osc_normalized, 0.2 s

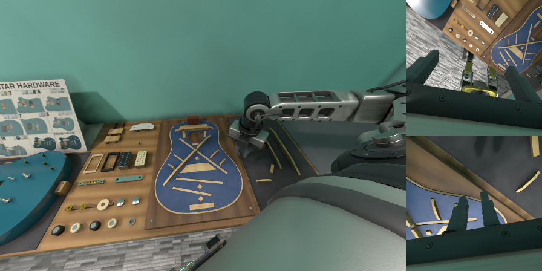R 297 -323 81, 2 -5 -100, -91 -41 0, 22. L 458 159 497, 0 0 -100, 0 -100 0, 110. Base. Head -31 46. Camera 109 -41 492, 59 -35 -72, -51 -86 0

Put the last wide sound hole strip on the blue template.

[-0.178, -0.198, -0.031, 0.031, 0.022, 0.071, 0.60, 0.000, 0.000, 0.000, 0.000, 0.000, 0.000, -1.00, 0.000, 0.000, 0.000, 0.000, 0.000]
